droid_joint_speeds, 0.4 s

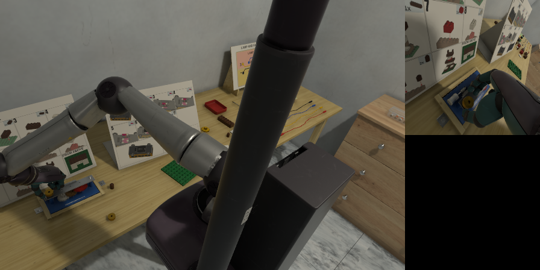R joints -17 80 48 67 97 -87 -32, 542 284 836, 1 1 -100, 35 -94 -1, 37, tips 15 21 124, 23 72 126, 7 73 125, -10 40 66, -22 39 60. Torso joints 755. Base. Camera -186 386 1621, 53 -59 -61, -65 -74 14

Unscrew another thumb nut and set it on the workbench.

[-0.11, 0.38, 0.22, -1.12, 0.76, -0.58, 1.15, 0.61, 0.000, 0.000, 0.000, 0.000, 0.000, 0.000, 0.000, 0.000, 0.000, 0.000, 0.000, 0.000, 0.000, 0.000, 0.000, 0.000, 0.000, 0.000, 0.000]
